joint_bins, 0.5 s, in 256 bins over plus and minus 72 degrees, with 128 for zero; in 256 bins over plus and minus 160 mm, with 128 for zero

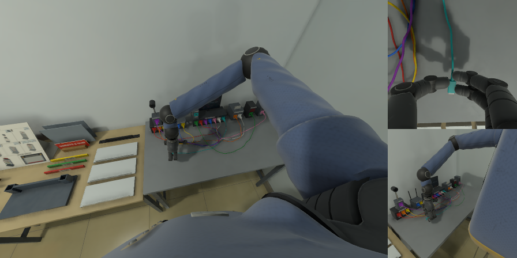R joints 89 18 -118 115 -62 -16 14, 582 23 832, 5 6 -100, -98 18 -4, 7, tips 0 -17 158, 15 9 160, -15 15 160. Torso joints 801. Base. Head -12 50. Camera 133 -19 1612, 62 -13 -77, -21 -98 0

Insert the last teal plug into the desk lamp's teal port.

135 142 134 128 118 135 176 0 128 129 127 128 127 128 128 127 127 129 128 128 128 128 128
